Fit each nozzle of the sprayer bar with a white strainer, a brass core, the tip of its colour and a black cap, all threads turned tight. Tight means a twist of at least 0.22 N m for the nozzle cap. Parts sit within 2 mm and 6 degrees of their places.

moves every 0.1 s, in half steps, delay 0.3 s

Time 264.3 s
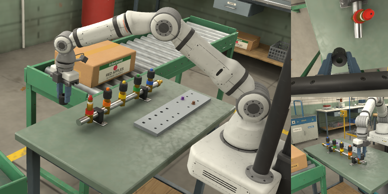C526 R445681595499600500582501443032e531588578

R574484521502462499500
R549512513500460500500
R525528507499464498500
R508524503500478497500
hold
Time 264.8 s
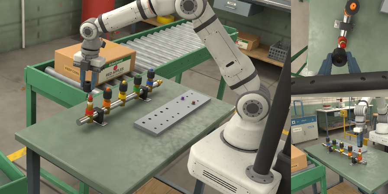C526 R465672601499600500597501477032e546572580

hold
hold
hold
R500502497
R502504496
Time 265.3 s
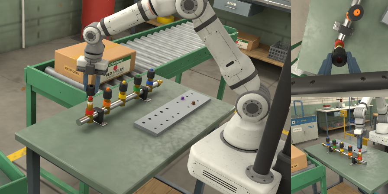C526 R466676601501600500599499486032e545572580

R500508497
R499510498
R500510500
R502510499
R500510500
R500510500
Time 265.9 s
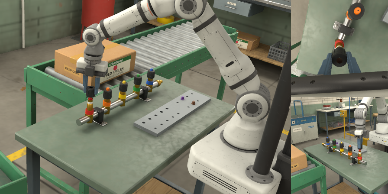C526 R466678600501600500599499486032e544573580

R500510500
R500510500
R500512500
R500512500
R500512500
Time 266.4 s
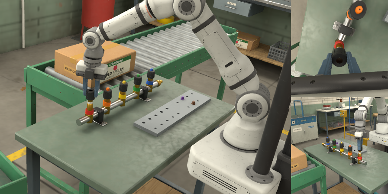C526 R466680600501600500599500486032e543574580

R500510500
R500510500
R502510499
R502510499
R500510500
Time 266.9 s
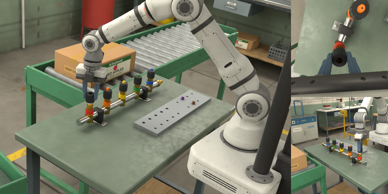C526 R466684600501600500599499486032e542575581

R500512500
R501512502
R500512500
R499510498
R500500500
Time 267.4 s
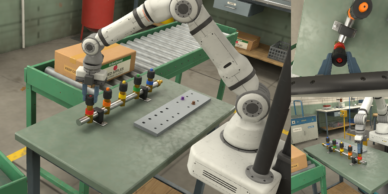C526 R466687601501600500599499486033e541577581

hold
hold
hold
hold
hold
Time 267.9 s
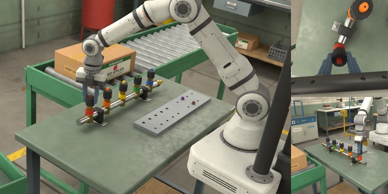C526 R466687601501600500599500486032e541577581

R499500498498504501500
R500502500498530501500
R500502500498560501500
R500502500498586501500
R500502500500602500500
R500502500500608500500
R500502500501610502500
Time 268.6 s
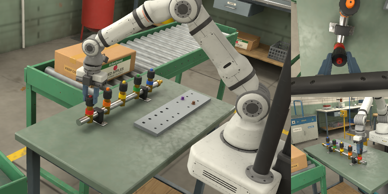C526 R466687601500600500586500449032e541577581

R500502500500608500500
R500502500500608500500
R502502499500608500500
R502502499500608500500
R502502499500608500500
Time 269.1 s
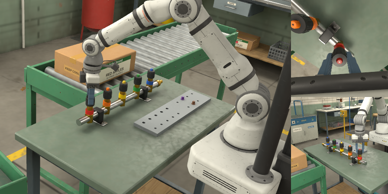C526 R466687601500600500504500400032e541577581

R500502497500610500500
R500502497502610499500
R500502497500608500500
R500502497499608498500
R500502497499608498500
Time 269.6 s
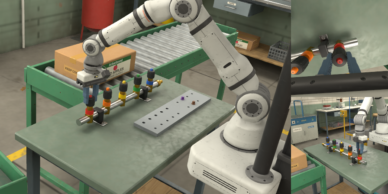C526 R466687601499600500418499443032e541576581

R500502497499608498500
R500502497499608498500
R500502497499608498500
R499502498499608498500
R497502497499608498500
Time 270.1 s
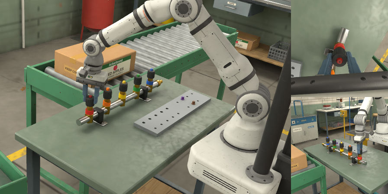C526 R466687601499600500408499539032e541576581

R497502497499606498500
R497502497499592498500
R499502498499570498511
R499502498499540498500
hold
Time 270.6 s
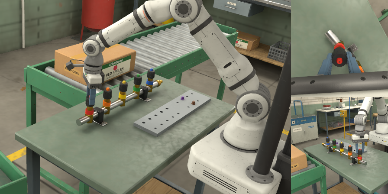C526 R466687601500600501478499598032e541576581

hold
hold
hold
R500500500500496500500
R500500500500470500500
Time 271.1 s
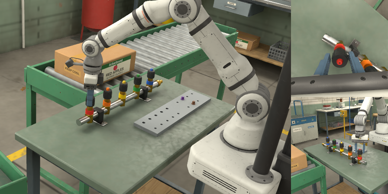C526 R466688601500600500495500600043e541577581

R500500500498440501500
R500498500498416501500
R500500500500404500500
R500500500500398500500
R502500499500396500500
R502498499500396500500
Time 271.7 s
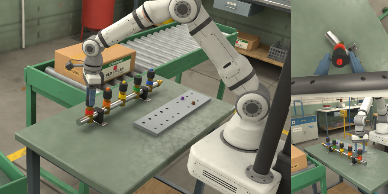C526 R466688601500600500450500586043e541577581

R500498500500396500500
R500500500500396500500
R500500500500396500500
R500500500498396501500
R500500500498396501500
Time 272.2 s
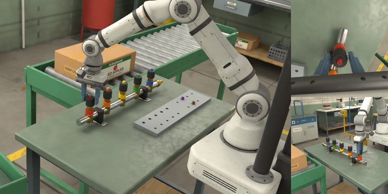C526 R466687601500600500400500508043e541577581

R500500500500396500500
R500498500500396500500
R502500499500396500500
R500500500500396500500
R500500500500396500500
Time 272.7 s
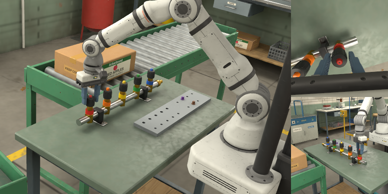C526 R466688601500600500436500423043e541577581

R500500500500396500500
R500500500500396500500
R500498500500396500500
R502500499501398502500
R502500499501398502500
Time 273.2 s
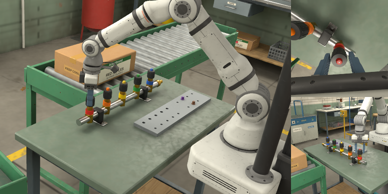C526 R466688601500600500527500404043e541577581

R500498500500396500500
R498498501500396500500
R501500502500396500500
R502500499500398500500
R500500500500412500500
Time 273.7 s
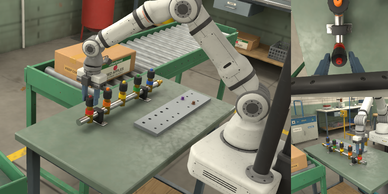C526 R466687601500600500594500467043e541577581

R500500500500434500500
R500500500500462500500
hold
hold
R500500500500500500477
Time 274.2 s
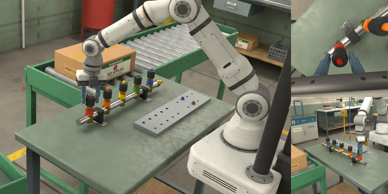C526 R466688601500600500591500542043e541577581

hold
hold
hold
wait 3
R499498498
hold
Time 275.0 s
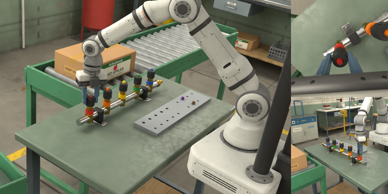C526 R466688601500600500590500544033e541577581

hold
R499498498500530500500
R499498498500564500500
R499498498500586500500
R499498498500598500500
R499498498500604500500
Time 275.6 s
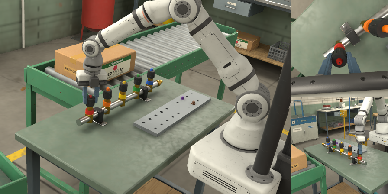C526 R466688601500600500597500524032e541577581

R499498498500606500500
R499498498500606500500
R499498498500606500500
R499498498500606500500
R499498498500604500500
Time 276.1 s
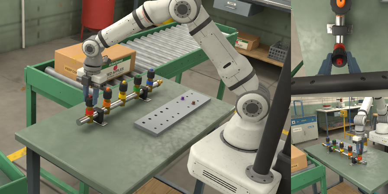C526 R466688601500600500577500436032e541577581

R499498498500604500500
R499498498502606499500
R499498498502606499500
R499498498500606500500
R499498498500606500500
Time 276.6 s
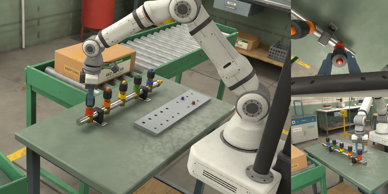C526 R466688601500600500492500400032e541577581

R499498498502606499500
R499498498502606499500
R499498498500604500500
R499498498500604500500
R499498498500606500500
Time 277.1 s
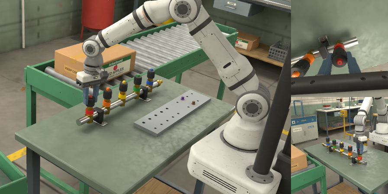C526 R466688601500600500413500450032e541577581

R499500498500606500500
R499500498500606500500
R499500498499606498500
R499500498499606498500
R499500498499606498500
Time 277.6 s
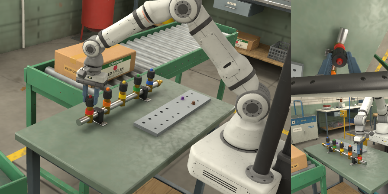C526 R466688601499600500409499542032e541577581

R499500498499602498500
R499500498499588498500
R499500498499568498511
R499498498500540500500
hold
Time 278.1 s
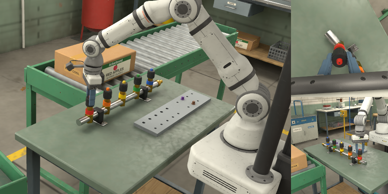C526 R466688601500600500478500598032e541577581

hold
R500500500499496498500
R500500500499470498500
R500500500500442500500
R502500499500418500500
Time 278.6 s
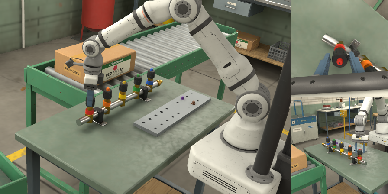C526 R466688601500600500494500600043e541577581

R502500499500402500500
R500500500500396500500
R500500500500396500500
R500498500500396500500
R500500500500396500500
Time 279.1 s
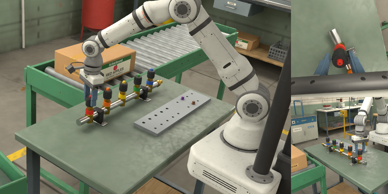C526 R466688600500600500427500569043e541577581

R501500502500396500500
R501500502500396500500
R500498500499396498500
R500498500499398498500
R500500500500398500500
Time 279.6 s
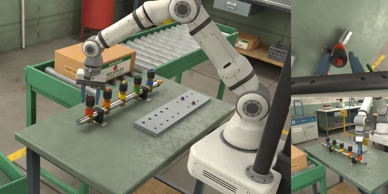C526 R466688601500600500402500479043e541577581

R502500499500396500500
R502500499500396500500
R500500500500396500500
R500500500500396500500
R500498500500396500500
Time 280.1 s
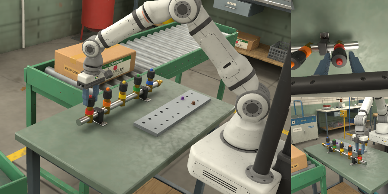C526 R466688601500600500460500408043e541577581

R500498500500396500500
R500500500500396500500
R500500500500396500500
R500500500500396500500
R500500500500396500500
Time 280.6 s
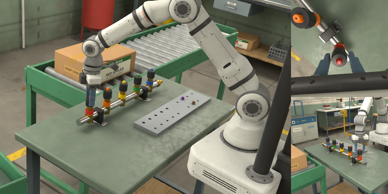C526 R466688601500600500553500415043e541577581

R500500500500396500500
R500500500500396500500
R502498499500400500500
R502498499500414500500
R500500500500432500500
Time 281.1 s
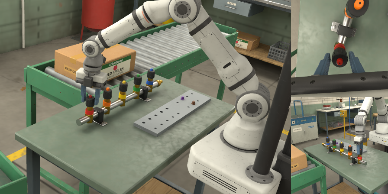C526 R466688601500600500600500495043e541577581

R500500500500462500500
R500500500500486500500
hold
R500500500500500500477
hold
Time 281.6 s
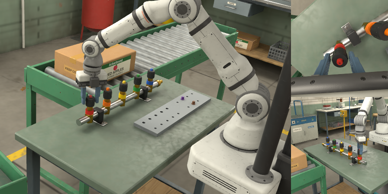C526 R466688601500600500590500544043e541577581

hold
hold
hold
hold
hold
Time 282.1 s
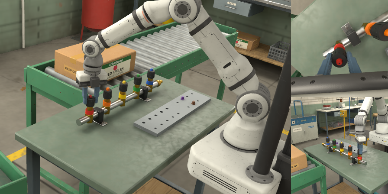C526 R466688601500600500590500544033e541577581

hold
R499498498500530500500
R499498498500562500500
R499498498500586500500
R499498498500598500500
R499498498500604500500
R499498498500606500500
R499498498500606500500
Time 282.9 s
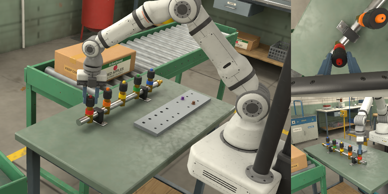C526 R466688601500600500600500498033e541577581

R499498498500606500500
R499498498500606500500
R499498498500604500500
R499498498500604500500
R499498498500606500500
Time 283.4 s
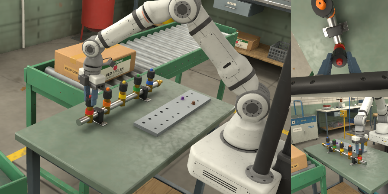C526 R466688601500600500555500417033e541577581

R499498498500606500500
R499498498500606500500
R499498498500606500500
R499498498500604500500
R499498498500604500500
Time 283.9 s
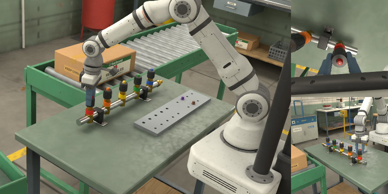C526 R466688601500600500464500407033e541577581

R499498498500606500500
R499498498500606500500
R499498498499606498500
R499498498499604498500
R499498498499604498500
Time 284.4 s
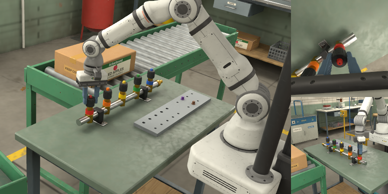C526 R466688601499600500403499477033e541577581

R499498498499606498500
R499498498499606498500
R499498498499606498500
R499498498499602498500
R499498498499588498500
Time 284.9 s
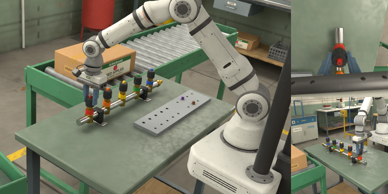C526 R466688601500600500425499566033e541577581

R499498498500568500510
R499498498500540500500
hold
hold
R500500500499496498500
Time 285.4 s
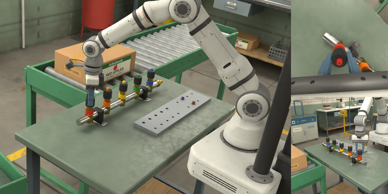C526 R466688601500600501493499600040e541577581

R500500500499470498500
R500500500498440501500
R502500499498418501500
R502500499500404500500
R500500500500396500500
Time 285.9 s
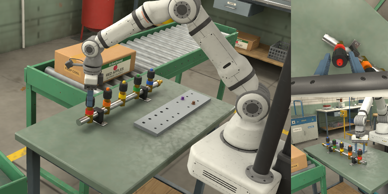C526 R466688601500600500480500598043e540577581

R500500500500396500500
R501498502500396500500
R500498500500396500500
R500500500500396500500
R500500500500396500500
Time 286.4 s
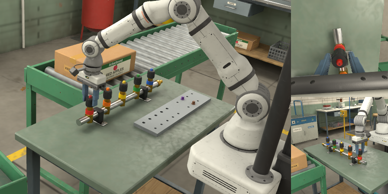C526 R466688601500600500411500545043e540577581

R502500499500396500500
R500498500500396500500
R500500500500396500500
R500500500500396500500
R502500499500396500500
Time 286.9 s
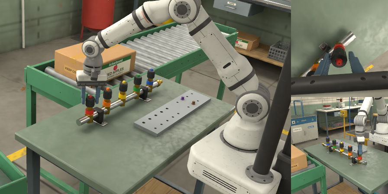C526 R466688601500600500412500453043e541577581

R500498500500396500500
R500500500500396500500
R500500500500396500500
R500500500500398500500
R500498500500398500500
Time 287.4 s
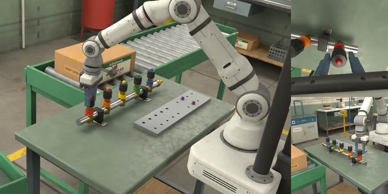C526 R466688601500600500489500401043e541577581

R500500500500396500500
R500500500500396500500
R500500500500396500500
R502498499500396500500
R502498499500396500500
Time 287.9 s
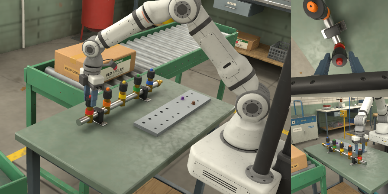C526 R466688601500600500575500434043e541577581

R500500500500398500500
R500500500500412500500
R500500500500434500500
R500498500500462500500
hold
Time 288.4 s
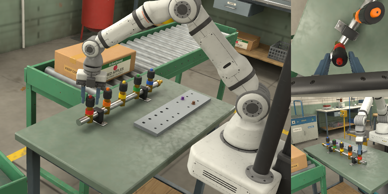C526 R466688600500600500598500522043e540577581

hold
R501500502500500500477
hold
R502500499
hold
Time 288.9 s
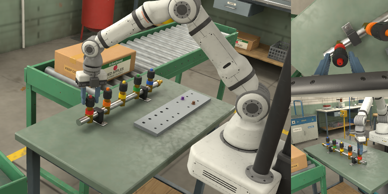C526 R466688601500600500590500544043e540577581

hold
hold
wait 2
R499500498500530500500
R499500498500562500500
R499500498500584500500
